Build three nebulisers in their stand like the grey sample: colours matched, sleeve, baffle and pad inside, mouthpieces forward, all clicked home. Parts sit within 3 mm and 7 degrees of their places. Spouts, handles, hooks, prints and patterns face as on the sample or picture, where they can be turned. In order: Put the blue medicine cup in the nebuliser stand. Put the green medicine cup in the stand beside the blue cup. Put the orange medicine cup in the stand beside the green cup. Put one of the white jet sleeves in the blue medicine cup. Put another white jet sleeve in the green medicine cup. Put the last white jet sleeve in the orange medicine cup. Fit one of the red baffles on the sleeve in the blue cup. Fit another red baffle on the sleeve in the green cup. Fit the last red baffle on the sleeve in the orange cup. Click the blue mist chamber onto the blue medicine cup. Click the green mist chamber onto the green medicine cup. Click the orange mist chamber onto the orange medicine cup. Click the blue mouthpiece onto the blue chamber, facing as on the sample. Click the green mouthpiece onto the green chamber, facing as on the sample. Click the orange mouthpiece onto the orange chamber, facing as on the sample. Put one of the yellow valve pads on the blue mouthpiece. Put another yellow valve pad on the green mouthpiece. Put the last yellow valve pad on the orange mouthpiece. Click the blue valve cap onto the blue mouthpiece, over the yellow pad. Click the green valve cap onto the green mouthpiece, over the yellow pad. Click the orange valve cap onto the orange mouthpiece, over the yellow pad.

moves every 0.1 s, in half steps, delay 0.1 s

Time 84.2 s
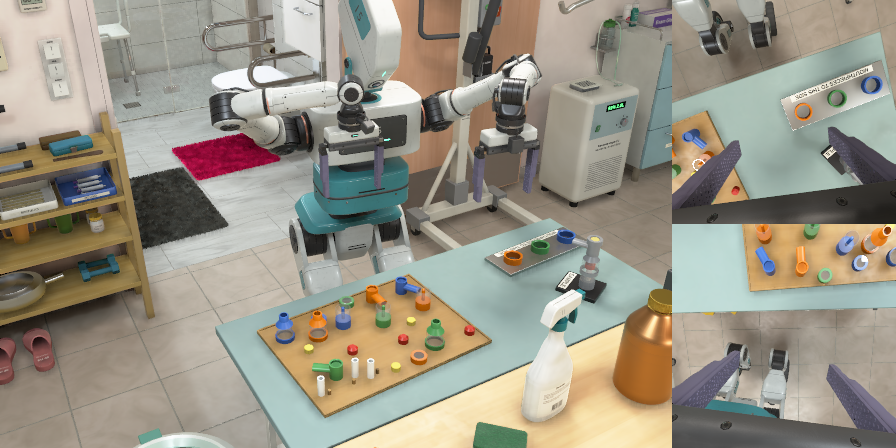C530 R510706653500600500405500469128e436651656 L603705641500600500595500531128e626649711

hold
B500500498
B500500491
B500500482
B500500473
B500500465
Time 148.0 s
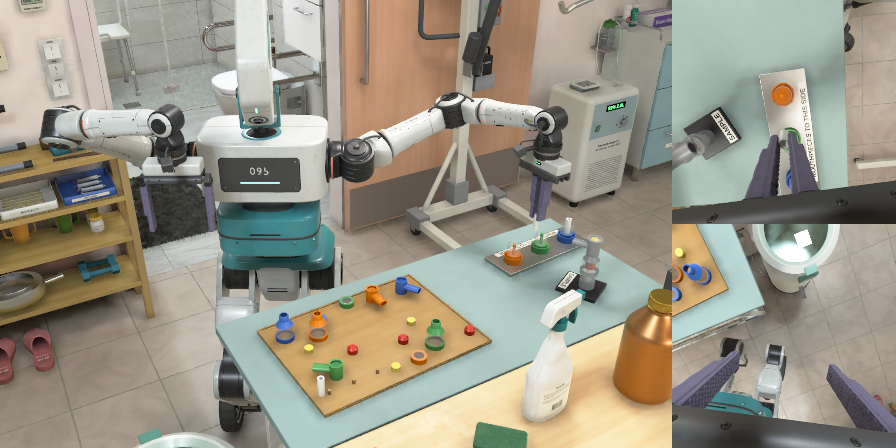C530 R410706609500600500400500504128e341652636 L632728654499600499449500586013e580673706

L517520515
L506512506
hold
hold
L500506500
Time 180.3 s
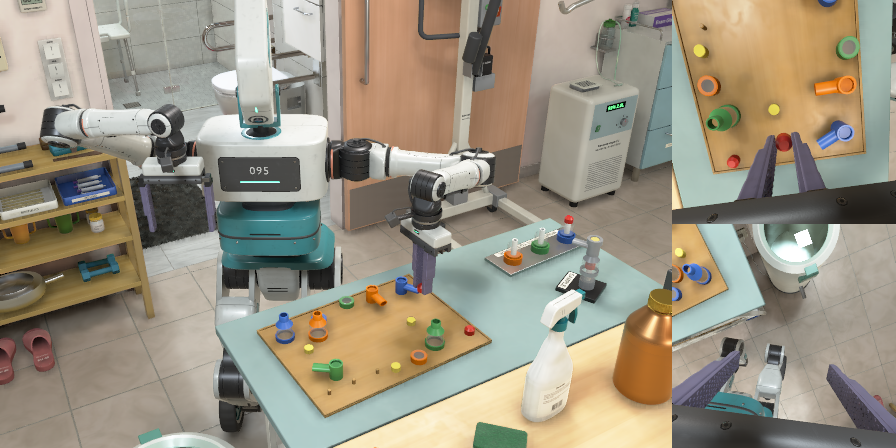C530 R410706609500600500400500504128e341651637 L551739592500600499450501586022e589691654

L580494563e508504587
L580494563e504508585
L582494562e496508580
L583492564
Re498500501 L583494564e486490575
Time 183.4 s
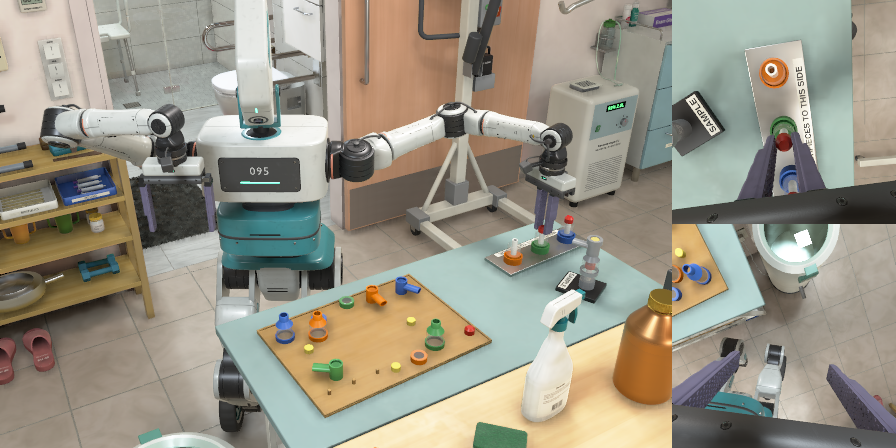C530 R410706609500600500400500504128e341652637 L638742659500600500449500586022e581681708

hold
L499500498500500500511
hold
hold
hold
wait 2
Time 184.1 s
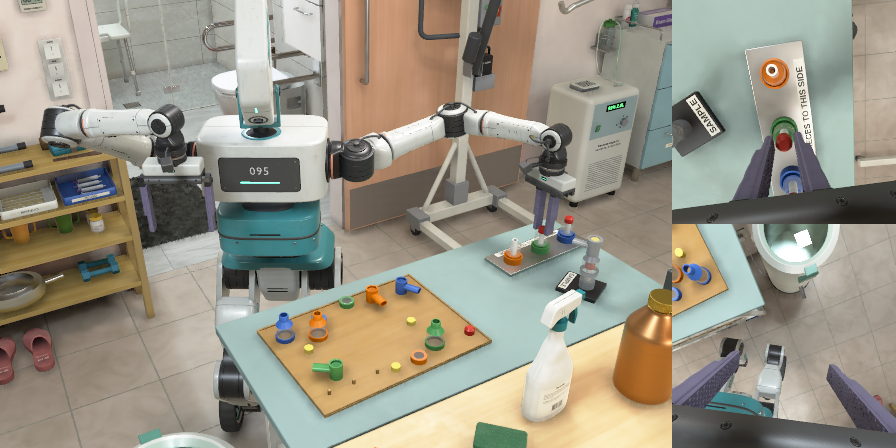C530 R410706609500600500400500504128e341652637 L638742658500600500449500586034e581681708

hold
hold
L500482500e504502495
L496462493
L478450469
L458448444500500500504
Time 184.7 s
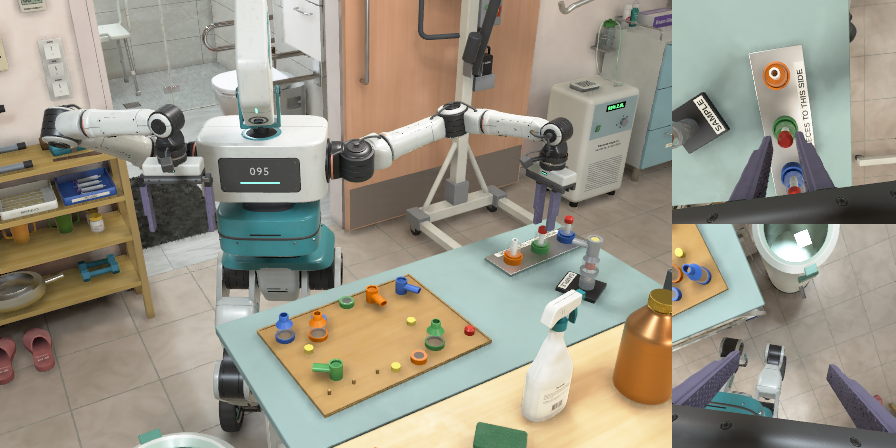C530 R410706609500600500400500504128e341652637 L637736657500600500449500586033e581680707

L443468425
L439492415
L437504412
L435506411
L435506411
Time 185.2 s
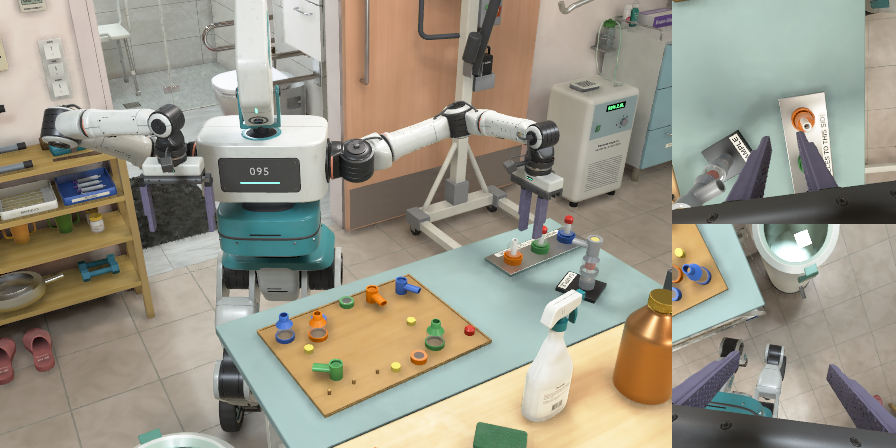C530 R410706609500600500400500504128e341652637 L620731635501600500449500586037e584678700

L436506413
L437506412
L437506412
L436506413
L436506413
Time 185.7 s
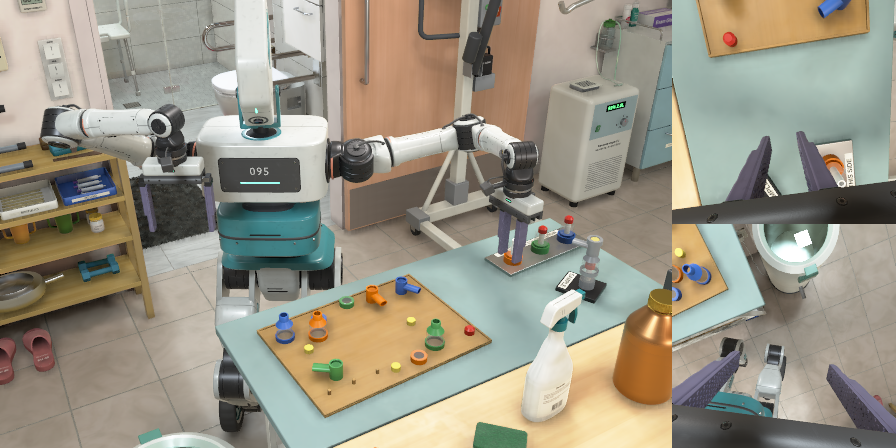C530 R410706609500600500400500504128e341652637 L602732610500600500449500586037e589681684

L436508410
L436508410
L436506413
L437506415e485540401
L444510422
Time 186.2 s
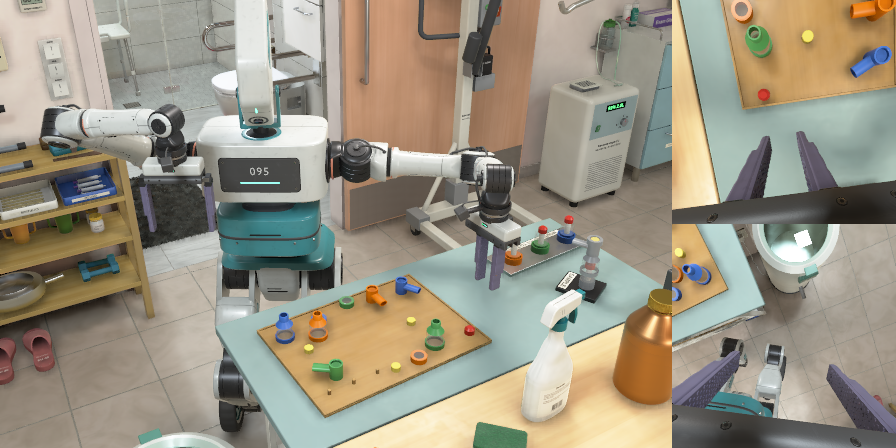C530 R410706609500600500400500504128e341652637 L584734586500600500449500586037e590693658

L454512434
L469514458
L483512477
L494508490
hold
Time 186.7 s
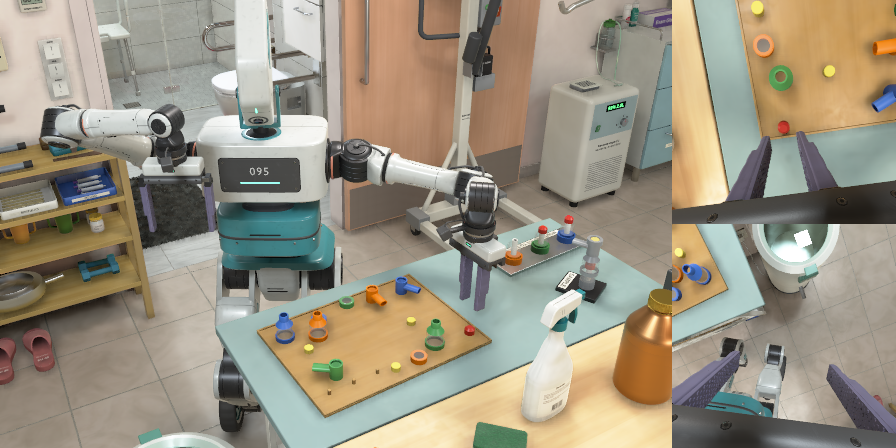C530 R410706609500600500400500504128e341652637 L575737573500600500449500586037e585699641

hold
hold
hold
L500514500
L502534499
L503554501
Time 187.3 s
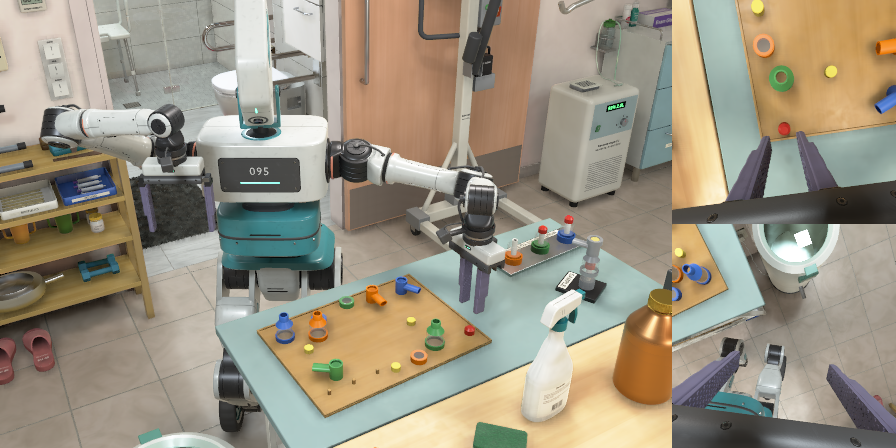C530 R410706609500600500400500504128e341652637 L575740573500600500449500586037e585699642

L501566502
L501564502
L503550501
L503534501
L500520500
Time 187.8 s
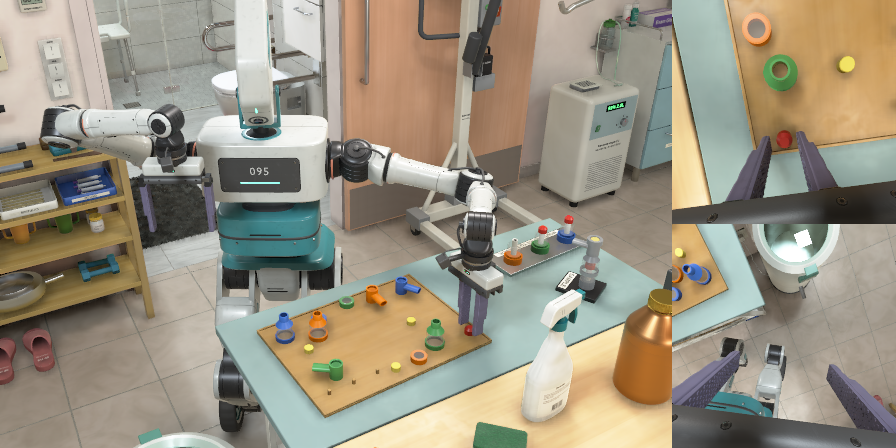C530 R410706609500600500400500504128e341652637 L575755573500600500449500586037e586701646

L500508500
L500502500
hold
hold
L500500500500500500481
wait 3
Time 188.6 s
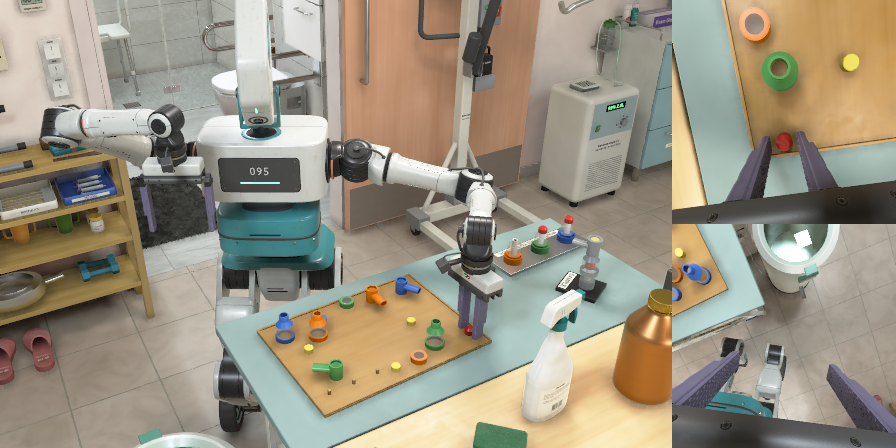C530 R410706609500600500400500504128e341652637 L575757573500600500449500586037e586702646

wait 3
L500500500500500500495
hold
hold
L500482500
L501462502
L509442518
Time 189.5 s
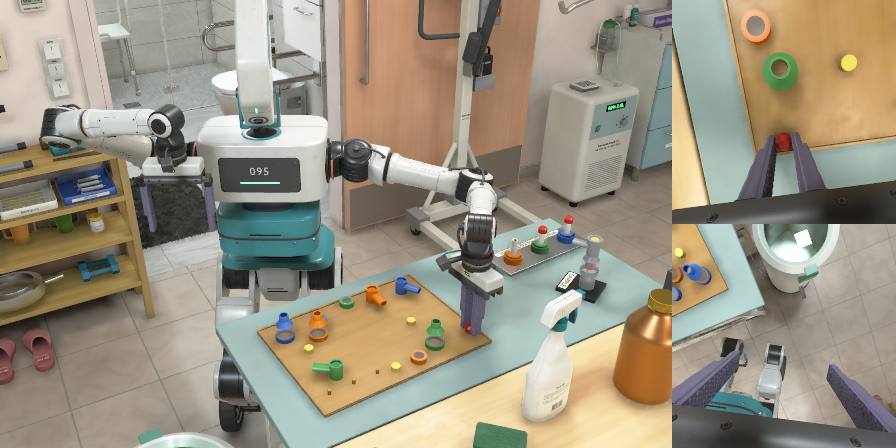C530 R410706609500600500400500504128e341652637 L575754573500600500449500586022e586702646

L521430537
L533442560
L543464579
L550480587
L549488590
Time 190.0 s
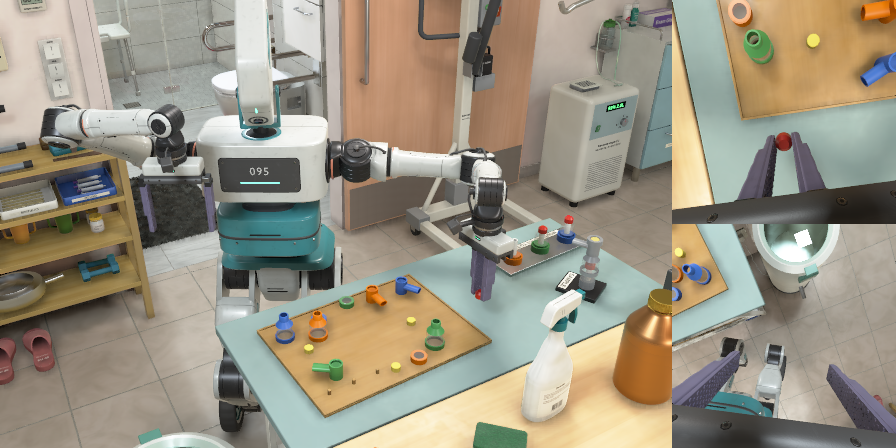C530 R410706609500600500400500504128e341652637 L584741588501600499449501586022e590694658

L549490590
L551490588
L551490588e483460586
L549490590
L549490590
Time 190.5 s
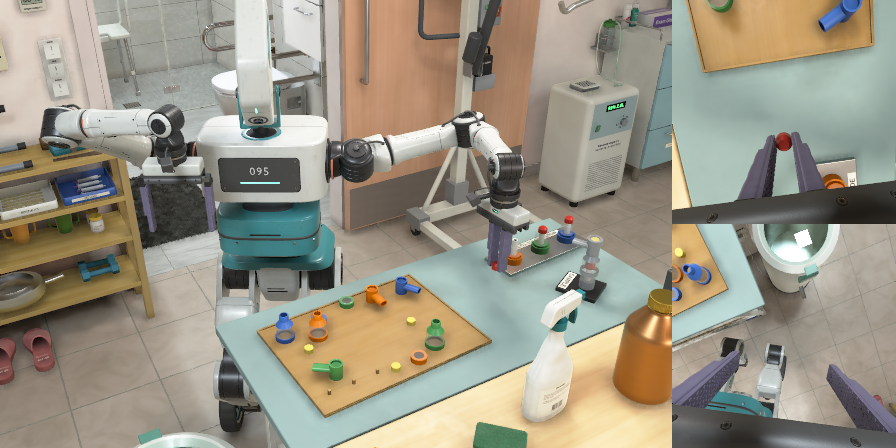C530 R410706609500600500400500504128e341652637 L598738613500600499449501586022e589679685

L551490588
L551490588
L550490587e475494554
L544494577
L535502563
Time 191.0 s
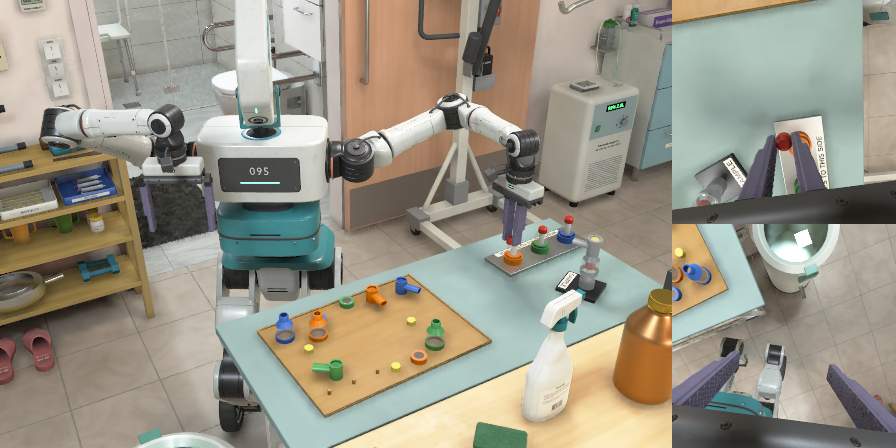C530 R410706609500600500400500504128e341652637 L612735637500600499449501586022e581673704

L524506542
L512508523
L506506510
hold
hold
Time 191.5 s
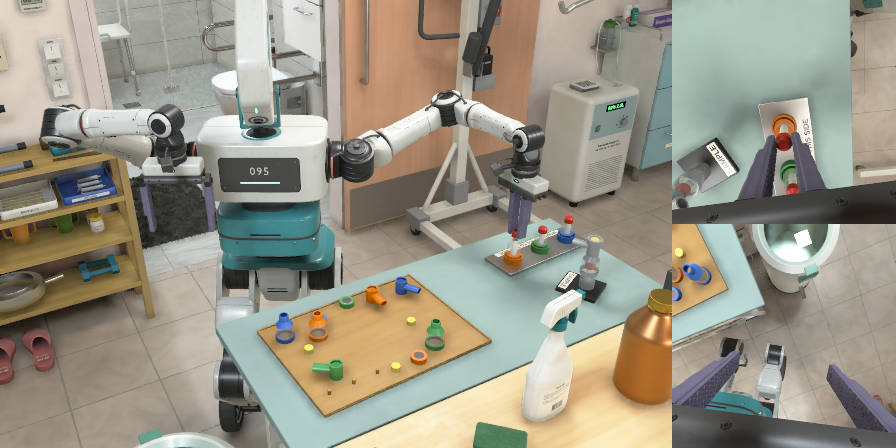C530 R410706609500600500400500504128e341652637 L617737646500600500449500586022e578673710

hold
L499506498
L497512499
L498518501
L500520500
L502516499
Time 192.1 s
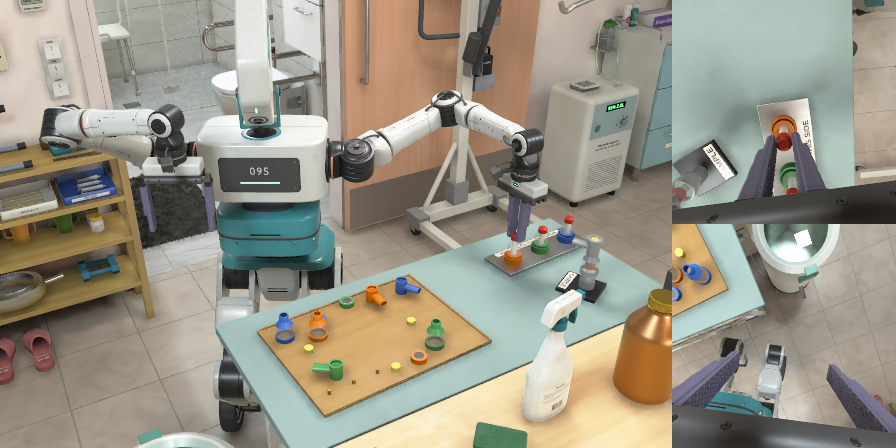C530 R410706609500600500400500504128e341652637 L616740646500600500449500586022e578673710

L500510500
L500506500
L500502500
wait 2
L500500500500500500511
hold
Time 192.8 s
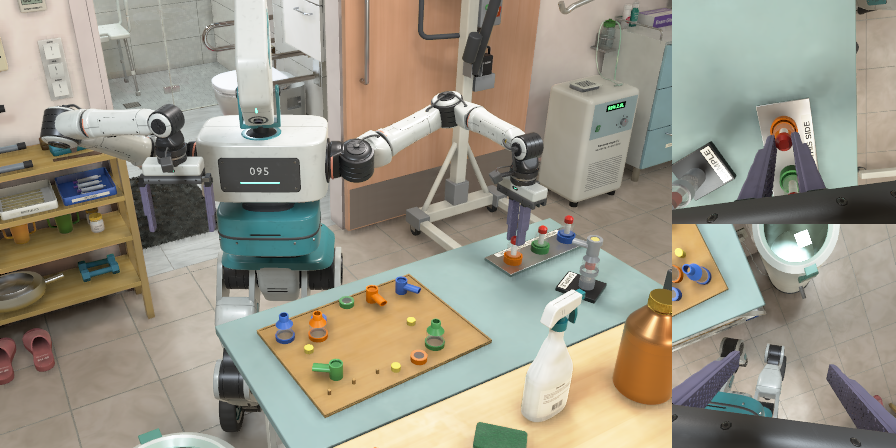C530 R410706609500600500400500504128e341652637 L616742646500600500449500586022e578674710

hold
hold
hold
hold
L500482500
L496460498
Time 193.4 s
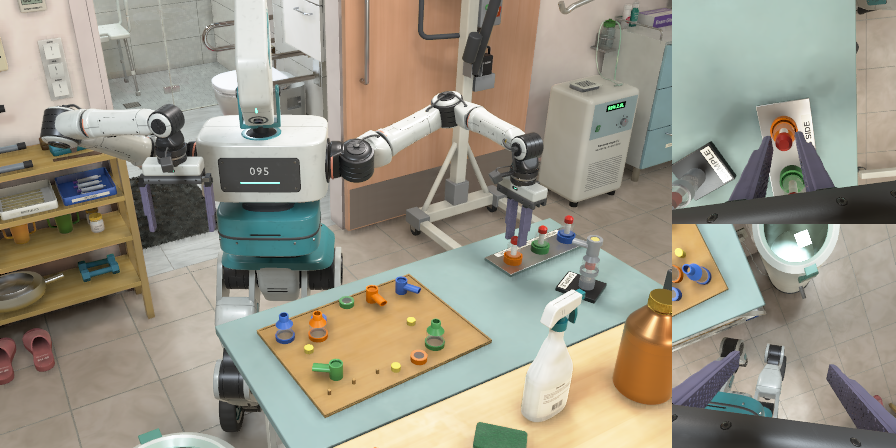C530 R410706609500600500400500504128e341652637 L616741646500600500449500586033e578674710

L475442487
L451436474501500502503e502490492
L427456463
L410482455
L403498450
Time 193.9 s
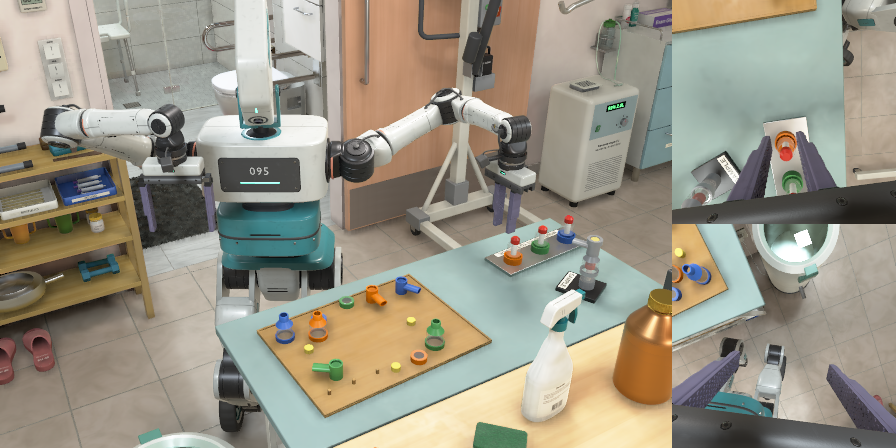C530 R410706609500600500400500504128e341652637 L604728639500600500449500586036e578671709

L401504449
L404508449
L403508450
L403506450e527514450
L403506450
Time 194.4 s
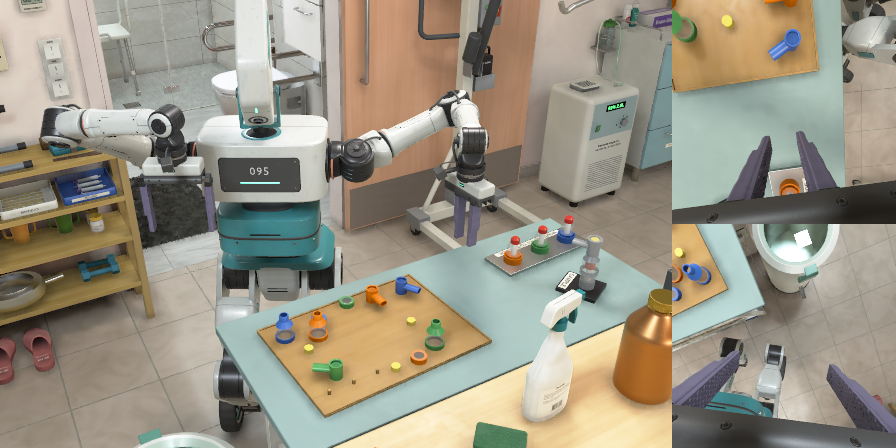C530 R410706609500600500400500504128e341652637 L577729626501600501449500586036e581670701

L401506449
L404506449
L415506455
L424506463
L431504465
